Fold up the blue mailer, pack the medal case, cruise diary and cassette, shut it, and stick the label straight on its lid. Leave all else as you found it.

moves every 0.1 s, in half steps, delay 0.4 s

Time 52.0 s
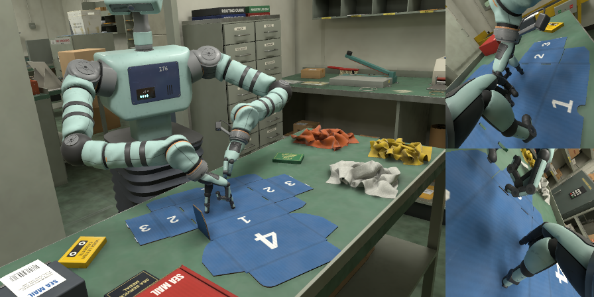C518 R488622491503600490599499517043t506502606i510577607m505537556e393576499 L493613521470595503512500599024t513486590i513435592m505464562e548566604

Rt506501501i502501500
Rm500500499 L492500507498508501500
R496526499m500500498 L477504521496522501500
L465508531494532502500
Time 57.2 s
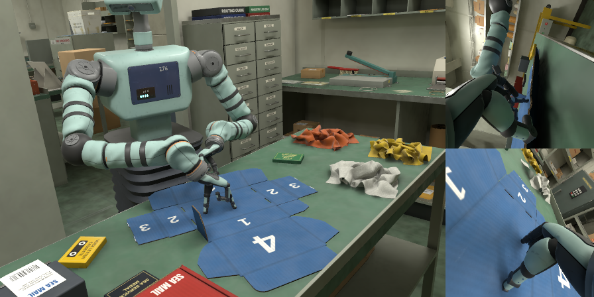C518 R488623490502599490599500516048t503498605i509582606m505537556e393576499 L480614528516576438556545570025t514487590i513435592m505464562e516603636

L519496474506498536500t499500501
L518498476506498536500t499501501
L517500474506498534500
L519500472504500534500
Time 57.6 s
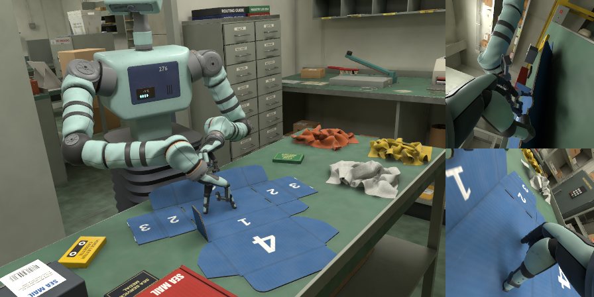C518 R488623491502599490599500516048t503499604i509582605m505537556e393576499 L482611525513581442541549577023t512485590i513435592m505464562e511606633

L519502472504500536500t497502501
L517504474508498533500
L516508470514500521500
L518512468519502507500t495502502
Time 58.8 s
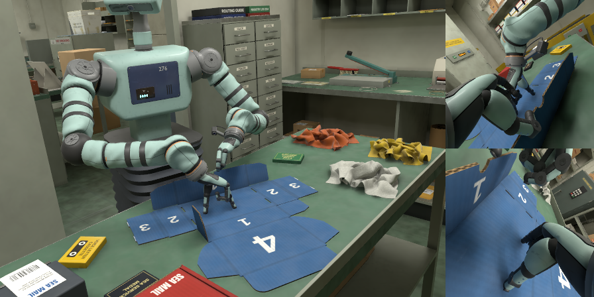C518 R488623491502599490599500517048t502499604i509582605m505537556e393576499 L489607517472591468514537592023t521485590i513435592m505464562e528595616

Rt509498501i502500500 L547528476527500500500t491501499
Ri502501500m500500502 L536522481523500500500t493499498
Rt509497501 L505496509t495497498
Ri502501500m500500502 L477472536504500499500t496496498e508498521
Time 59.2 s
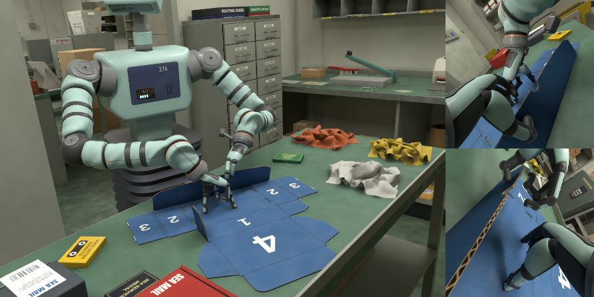C518 R488623490502600490599500517048t503498604i510582606m505537556e393576499 L496613512472595488515517597028t513490592i513435592m505464562e533589608

Rm500500502 L461474545t499496499
Rt509497500 L462486540t501496499
Rm500500502 L478494523t503497499
Ri503502500 L492496507t504497499
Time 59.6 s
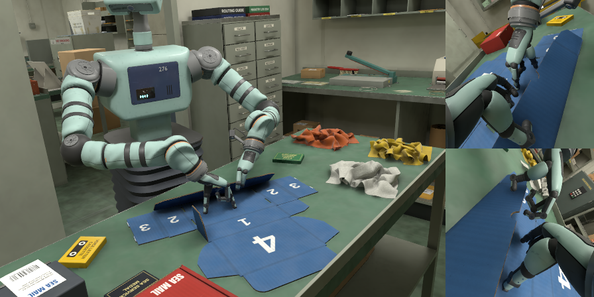C518 R488623490503600491599499517049t504498605i510582606m505537558e393576499 L502616511471596504516500599030t509492591i513435592m505464562e536583602

Rt509497501 Lt504498499
Lt505499500
Ri502502500 Lt504500500
Rt508499501i502501500 Lt505500500
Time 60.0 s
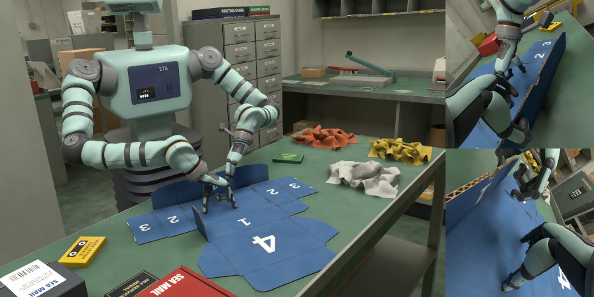C518 R488623490503600491599499517050t504497604i510582605m505537560e393576499 L495613519471596504516500599025t508487590i513435592m505464562e537585607

Rt508501501i502499501m500500499 Lt505500500
Rt508500501
Rt508502501i502497501m500500498 L500496500t502501500
Rm500500498
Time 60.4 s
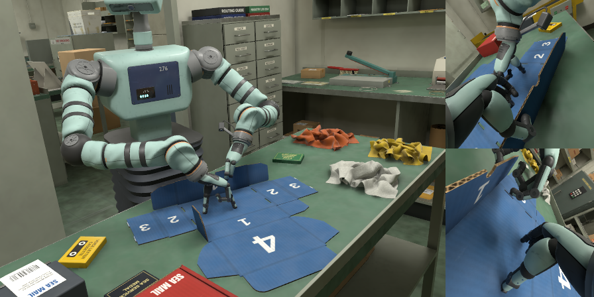C518 R488623490502600491599499517051t505496604i511583606m505537561e393576499 L494613519471596505516500599024t514486590i513435592m505464562e537584607

Rt508501501i502498501
Rt508500501i502499500 L499500498t499501500
Ri502500500 Lt498500500
R494518500t508499501m500500501 L500484506499508496500t496506502i499494502
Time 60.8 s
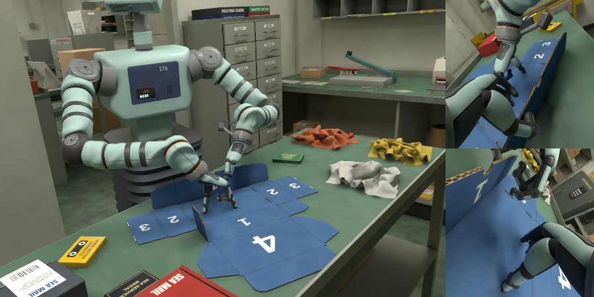C518 R488623490503600491599499517051t505496604i511583605m505537560e393576499 L494613519471596505516500599024t519486590i513435592m505464562e537584607

R494508500 L503456518496522493500t496513509i499488509
R494498500i502502500m500500502 L507444525493530490500t496519512i500488512
R494488502t506501501i501500500 L506446529494534487500t497513511
R503482512500496500500t504503501i501498501m500499500 L508458529494536487500t498505506i501498505
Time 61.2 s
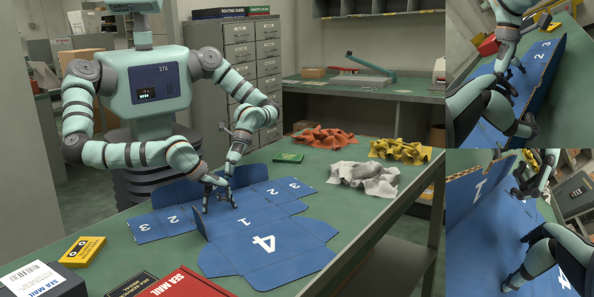C518 R488623490502600491599500517051t505496604i511582606m505537558e393576499 L494613519471596505516500599025t518487590i513435592m505464562e537584607

R519482528498486499500m500500498 L511474524493536490500t499498502i500498502
R528484538498478499500t501497499i501503499m500500502 L512486521493534490500e507490504
R530488539498476499500t500496499i500504499 L514494521494534487500e506494505
R531488541498478499500 L516496520494534487500
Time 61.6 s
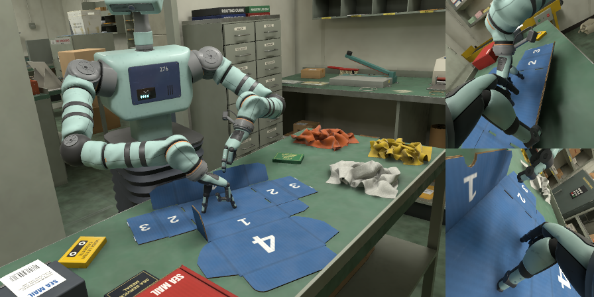C518 R488622490502600491599500517052t510495605i512583606m505537560e392575498 L496604523478597505532502595046t514501600i512422602m505464562e543577608

R530488539498478499500 L516496520495534489500
R530488539496476499500 L514498521495534489500
R530486539496476499500 L514498519494534487500
R522490531498482499500 L514498519494534487500
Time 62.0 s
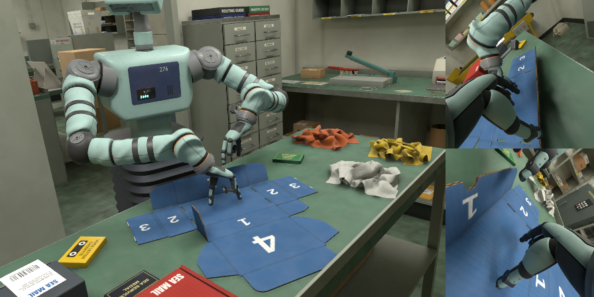C518 R493619497504599490595500531052t513495605i513583606m505537561e398574499 L499600528490599504559503580047t513502604i513419605m505464562e545574610

R508494514 L514498521495534489500
L514498521495534489500
R496498501 L514496519492534488500
L514496519492534488500
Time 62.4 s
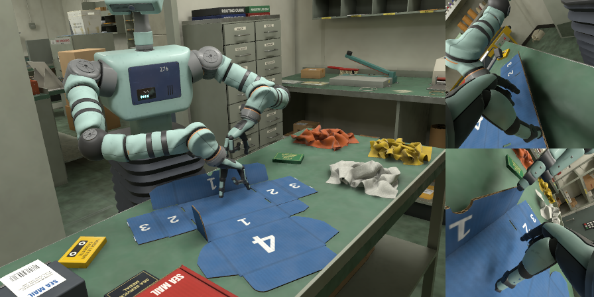C518 R501617506506599488588500547055t512493604i513585605m505537562e406573500 L503599533500600501578500562047t513502604i513419605m505464562e547571611

L514498521494534487500e501498504
L511498516497526490500
L504498507499512496500
hold
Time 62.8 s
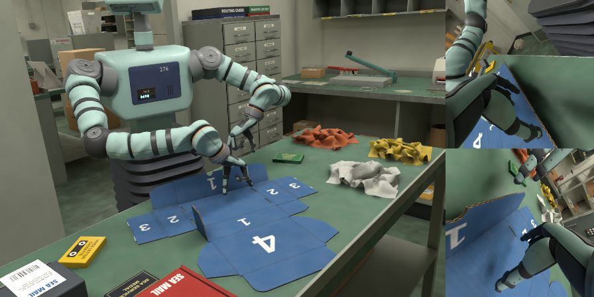C518 R502616507507599488587500550055t512493604i513585605m505537562e407572501 L508599537508599494592495539047t513502604i513419605m505464562e549569613

hold
hold
hold
L496496501
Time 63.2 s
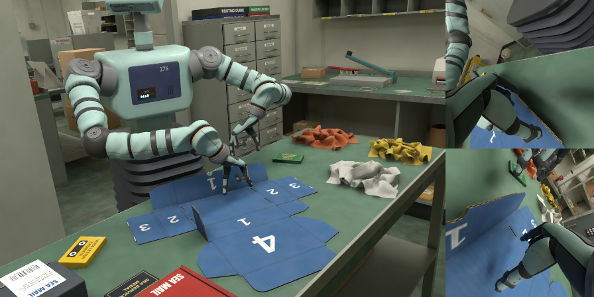C518 R502616507507599488587500550055t512493604i513585605m505537562e407572501 L510599540513599489597490522047t513502604i513419605m505464562e549568614

R496496501 L495496504
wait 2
R496498501
hold
B499503495
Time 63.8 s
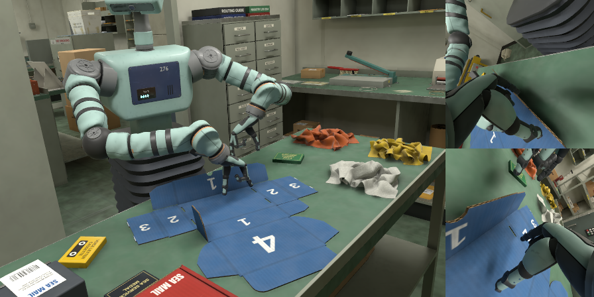C518 R502616507507599488587500550055t512493604i513585605m505537562e407572501 L510599540513599489597490522047t513502604i513419605m505464562e549568614

B498510481
B497519466
B496523459
B496520464
B498511480
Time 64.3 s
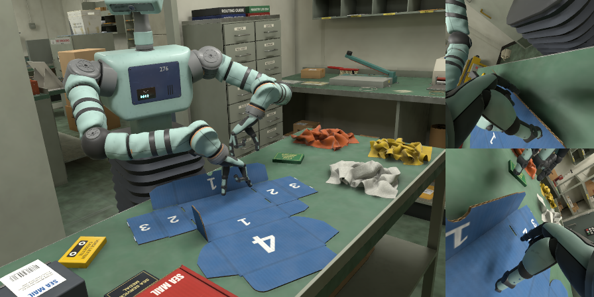C518 R501616507507599488587500549055t512493604i513585605m505537562e407572501 L510599539513599489597489520047t513502604i513419605m505464562e550568614

hold
hold
hold
hold
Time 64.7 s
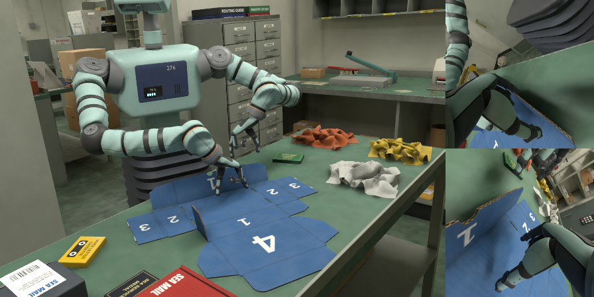C518 R498616506505599487592500539055t512493604i513585605m505537562e402573510 L510599537511599487599490510047t513502604i513419605m505464562e557568606

hold
hold
hold
hold
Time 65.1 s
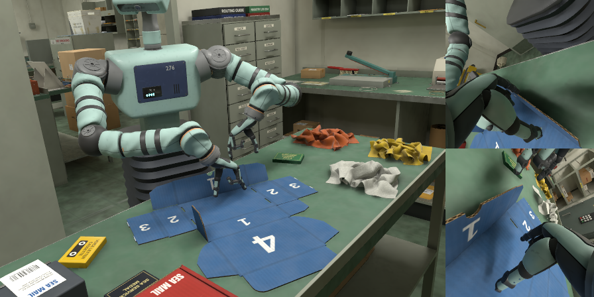C518 R496616504506599487592500539055t512493604i513585605m505537562e402573510 L508599535512599488599489509047t513502604i513419605m505464562e557568604

hold
R496514501 L496514501493500496500
R499530504 L497532505486500494500
R501528504 L499538502488498493500
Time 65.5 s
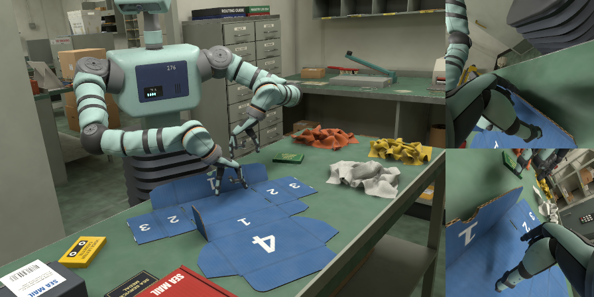C518 R497616505505599487592500539055t512493604i513585605m505537562e402573510 L510599536511599488599490510047t513502604i513419605m505464562e557568605

R499522502 L501538498490498495500
R499520502 L504538491493498498500
R496520501 L504536486498496501500
R496522499i501500500 L502520487506488507500
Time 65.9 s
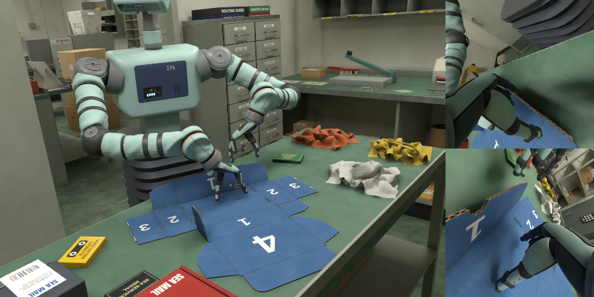C518 R497621505505599487592500539055t512493604i513585605m505537562e402574511 L509604536515597482599487511047t513502604i513419605m505464562e556571608

Rt503502501 L503502489512480513500
Ri503500500 L503496489513476515500
Rt504503501 L503496489513476515500
Rt504503501i503500501 L502496491515478514500
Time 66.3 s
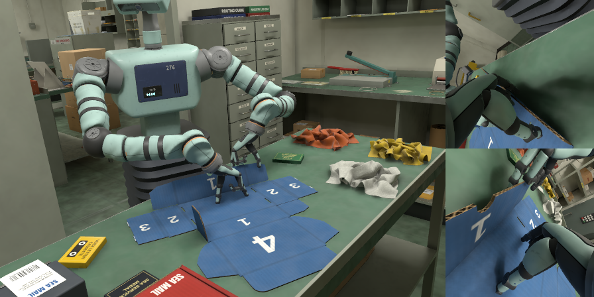C518 R497623506506599487592500539056t510492604i511585605m505537562e403576513 L510612534515597479598487514047t513502604i513419605m505464562e553577610

Rt505503501i504499501 L502496491518480511500e499500490
Rt505504501 L502496491518482511500
L502496491518482511500t501500500i499499499
Rt505505502i504499501 L502496493520480511500m500499500
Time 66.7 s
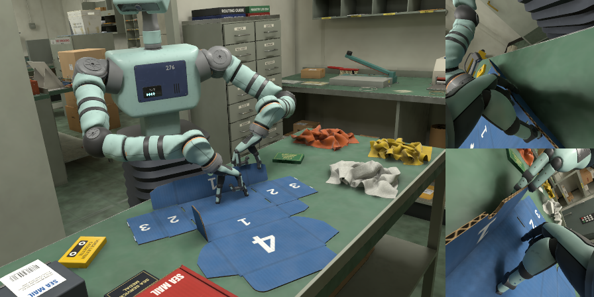C518 R497623506506599487592499539057t511492604i511585604m505537562e403576513 L511612533507599491595496530047t513502604i513419605m505464562e553577609

Rt505505502 L500496494518480511500
L495496497510476507500i498498499
Rt506506502i504499501 L488498501503472503500t503500500
L484500503501468502500t503500501i497497499
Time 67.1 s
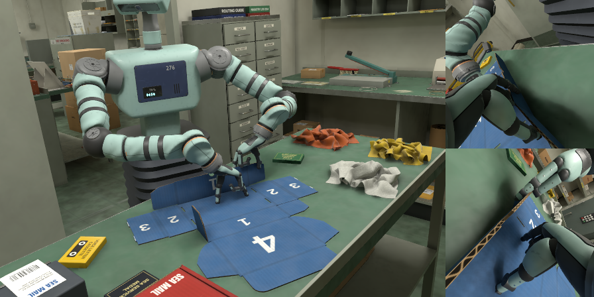C518 R497623506506599487592499539057t511492604i512585605m505537562e403576513 L511612532498600506590499543047t511502603i514420605m505464562e553576606

L484500503501468502500t504500501i497495499
L482500501502474499500i496494499m500500502
Rt506507502 L479502498502478499500i497494499
L476502497500478500500i497495499
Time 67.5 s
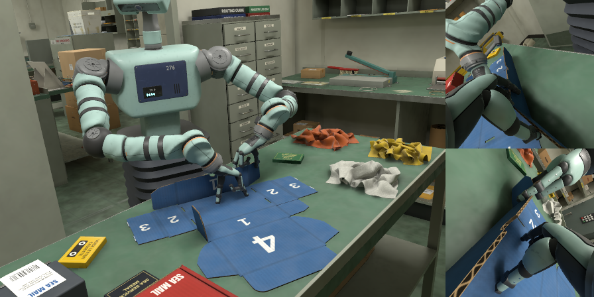C518 R498623506506599487592499539056t512492604i512585605m505537562e403576513 L509611532491599511580501559047t511502603i514423605m505463561e553576607

L474502495499480498500
L468502489499488498500t502499500
L467500487i500498499
Rt506508502 L498500501498506499500e495506504
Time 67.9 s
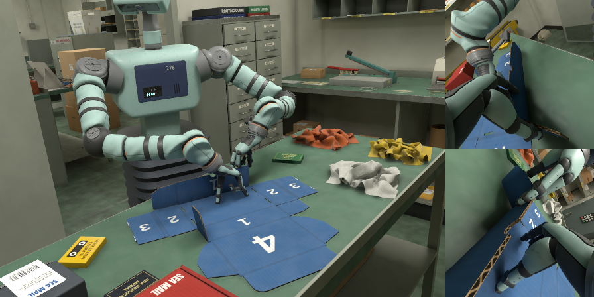C518 R497623506506599487592499539056t512492604i512585605m505537562e403576513 L505611532489599509568501574049t513503604i512419605m505464562e553577610

Ri504498501 L534500515495514497500i502500500
Rt506508502 L536496517497520497500i502502501
L525492507498524499500t499499499i501503501
L520490503499526498500i501503501
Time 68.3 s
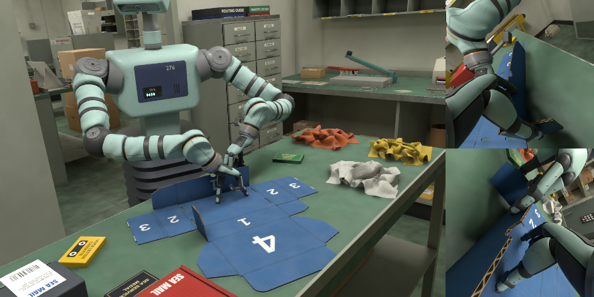C518 R497623505506599487592500539056t512492604i513586605m505537562e403576513 L499611530489599508563501578050t514503604i510416604m505464563e551579608

L515490502499522498500t498500500
Rt506509502 L508494500500514500500m500500499
Ri503497501
L500498500
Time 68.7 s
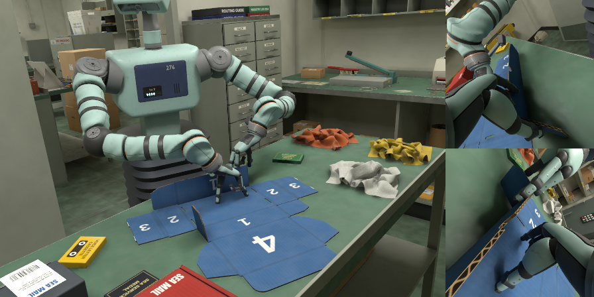C518 R497623505506599487592500539056t512492604i513586605m505537562e403575513 L506611533491599506574502567048t515502604i512418605m505463563e553577611

hold
hold
Rt506510502
Ri503496502 L502500499
L504500499
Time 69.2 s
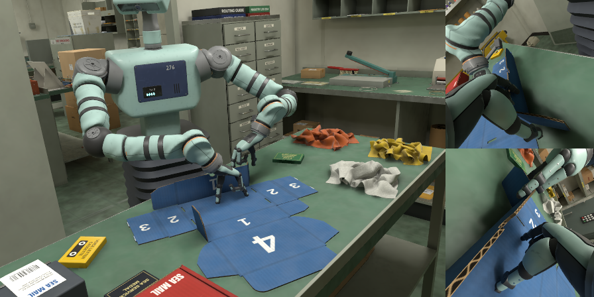C518 R497623505506599487592500539056t513493604i513586605m505537562e403575513 L508610533492599507580502560048t513502604i513420605m505463562e554575610

hold
Ri503496501
Ri503496501
Rt507511502
L501478498502498499500t500497496i500505493
Rt507512503 L505442494499496498500t500491491i500511487
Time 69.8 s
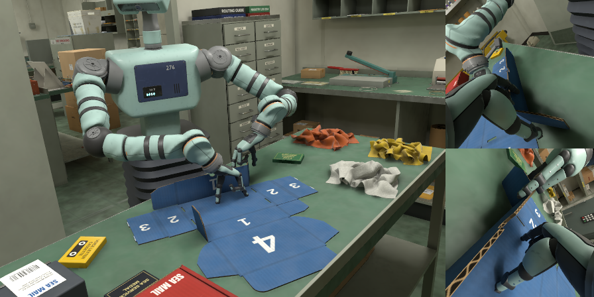C518 R498623505506599487592500539056t512492604i513585605m505537562e403575513 L508610533492599507580502560048t513502604i513420605m505463562e554575610

Rt507513503 L519428488497490497500t500489487i500511487
Ri502496501 L541442476496480495500t500489489i500508492
L555464467494474493500t499496494i500503497
Rt506514503i502496501 L562482463493470490500t500497498i501502500e505494503
Rt507514503 L565494460493468490500t500498499i500502499
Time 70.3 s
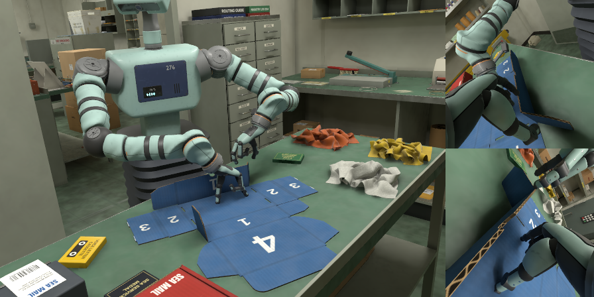C518 R498623505506599487592500539056t513492604i513585605m505537562e403575513 L510602532493600506578501562037t513496599i513429597m505463562e556572609

Ri503497500 L565500460491468490500t501494499i501505499m500500499
Ri503497500 L561502459491468490500t500498500i500502500m500501500
Rt507515503i503498500 L555506459491468490500i500499500m500500501
Ri502499500 L550512456490468488500m500500501
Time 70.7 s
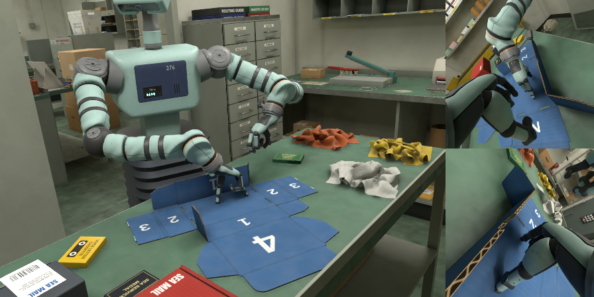C518 R498623506506599487592500539056t512492604i513585605m505537562e403576513 L522596525499600501564500577028t513489591i513434592m505463562e559566609

Ri502499500 L543520454492468488500t500501500i500498500
Rt507515503i502500499 L538524451493466490500
Ri502500499 L534526451491466490500
Rt507515503i502501499 L532526451490468488500
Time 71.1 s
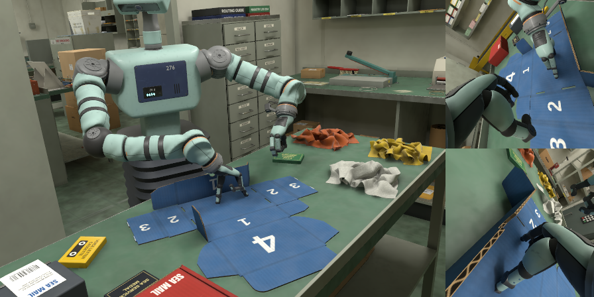C518 R498623506506599487592500539056t512492604i513585605m505537562e403576513 L536596516506600495543502590024t513486591i513436591m505464562e559567608

Rt507515503i502501499 L532528451490468488500
Rt507515503i502502499 L531532449490468488500
Rt507515503i502502499 L531536447492468488500
Ri502502498 L522550448493472490500
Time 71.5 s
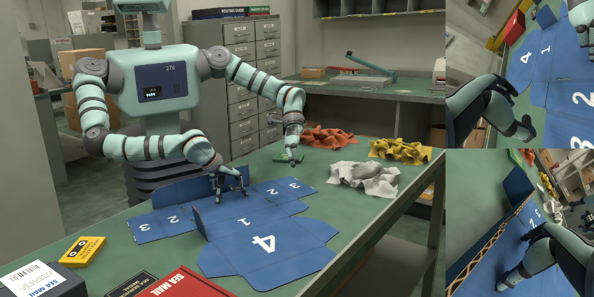C518 R497623505505599486592500539056t512493604i513585605m505537562e403576513 L545602505515599492520505598025t513486591i514434591m505463563e556570603

Ri502503498 L511572451494480493500
L505564465496488495500
L500532485
Rt507514502i502500501
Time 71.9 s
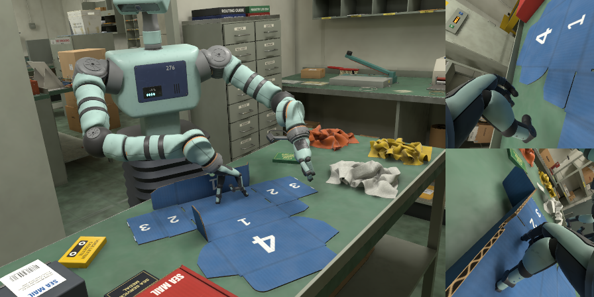C518 R497623505505599486592501539055t512494604i513586605m505537562e403575512 L553609494525597491496510599025t513487591i514434591m505463563e550575595

Ri502499502
Ri502498502
Rt507513502i502497502 L499508498501496496500
R501524502t508513502 L499524498501490489500
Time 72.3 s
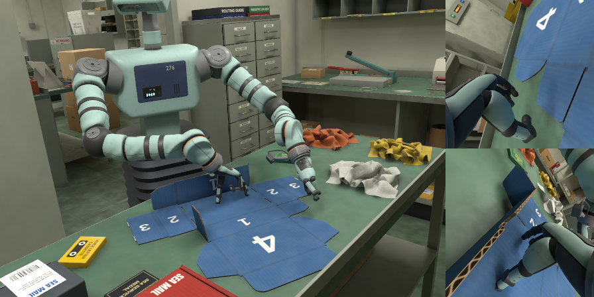C518 R497623505505599486592501539056t513494605i513589603m505537562e403575512 L554620488528596491489512599025t513487591i514434591m505463563e543579588

Ri502496501 L498528499500488487500
L498524499
Ri502497501 L492516494
Ri502497501 L483508492
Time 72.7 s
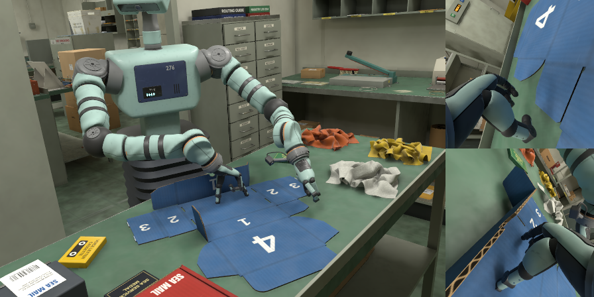C518 R497623505505599486592501539056t512494604i513588604m505537562e403575512 L553621488531595492487512598025t513487591i514434591m505463563e542579588

Ri502497501 L483504492498500507500
L493502496493500521500
Ri502497501 L499502498489500532500t503501500
Rt508516503i502496501 L502500499487500535500
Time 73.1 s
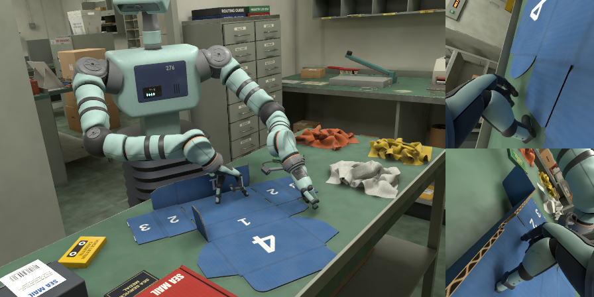C518 R497623505505599486592501539056t513492604i513586605m505537562e404575513 L552625487535593494483513598025t512486590i514434591m505463563e538582586

L500502500487500535500t505501500
L500502500487500535500t506501501
Rt508517503 L500502500487500535500
L499502498487500535500t507501501
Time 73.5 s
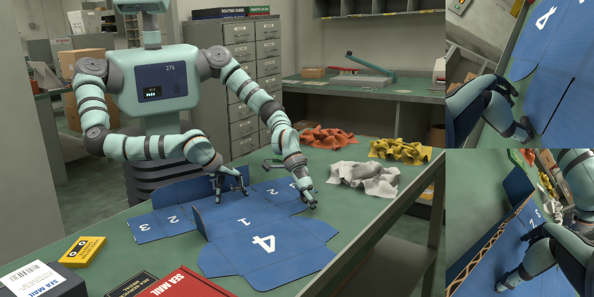C518 R498623506505599486592500539056t513492604i513586605m505537562e404575513 L550626487519597488481515597025t510486590i514434591m505463563e539582587

Rt508518503 L499502498487500535500t508501501
Ri502497500 L498504499487500535500
Ri502497500 L498504499487500535500t509501501
Rt508519503i502497500 L497504497487500535500
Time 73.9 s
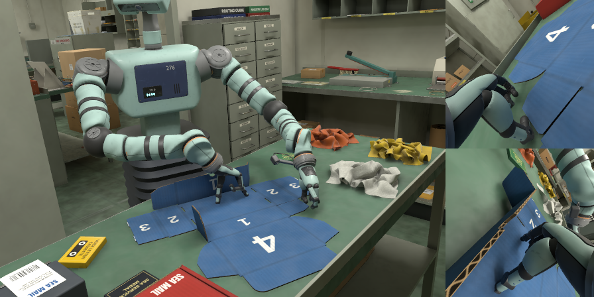C518 R498623506506599486592500539056t512492604i513585605m505537562e404576513 L550625487493598479477519596025t510486590i514434591m505463563e542582590

Ri502498500 L495504497489498526500
Ri502499499 L493502496493498512500t508502501
Rt508520503i502500499
hold
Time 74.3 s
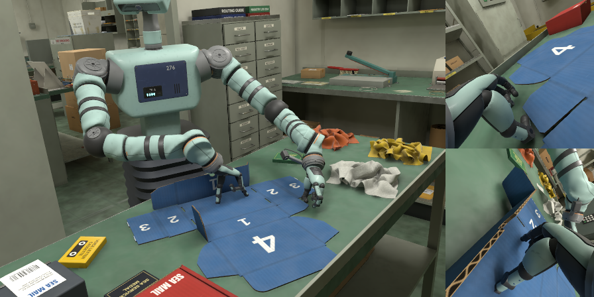C518 R498623506506599486592500539056t513492604i513585605m505537562e403576513 L551625487469591471473520594024t512486590i514434591m505463563e543581592

hold
Ri502498501 L490494495492502509500t508503501
Ri502497502 L490486495484506515500
Rt507520503 L486478494482512511500
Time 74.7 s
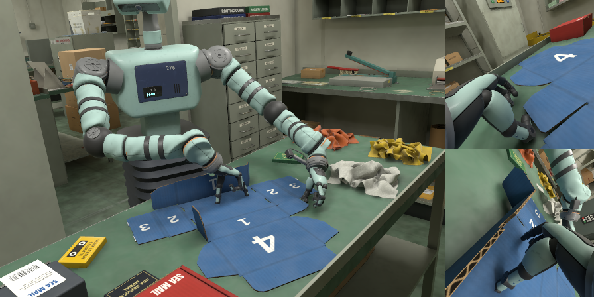C518 R498623506506599486592500539057t513492604i513587604m505537562e403576513 L551625487461586468470521593024t513486590i514434591m505463563e542582592

Ri502496502 L479474493483518505500
Rt507519503 L477476492485520498500t509503501
Rt506519503 L477478492486520494500
Rt506518503i502496502 L486478494487520491500t498500500
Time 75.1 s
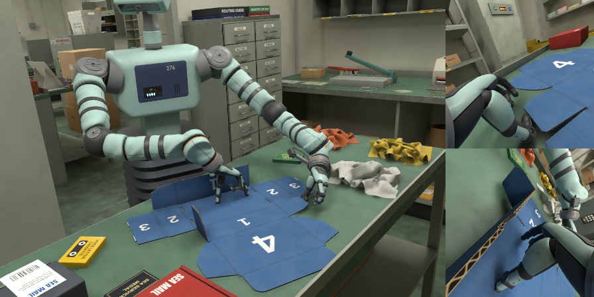C518 R497623505505599486592500539056t513493604i513587604m505537562e403576512 L550622487454581463473526592025t513486590i514434591m505463563e541583592

Ri502495502 L488478495489520491500t494498499
Rt505517503i501494502 L484478496488524489500t493498499
Ri501494502 L482478495487526485500
L479478493489528484500
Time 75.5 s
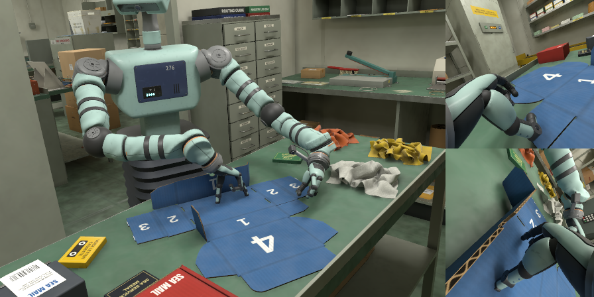C518 R497623505505599486592501539056t514494605i513587604m505537562e404575512 L546617485450578462488537592027t521489591i514434591m505463563e539584590

Rt505516503i502493502 L477478494489528484500
L479482493489520478500
L481488493489510470500
Ri502493502 L481490493489506468500
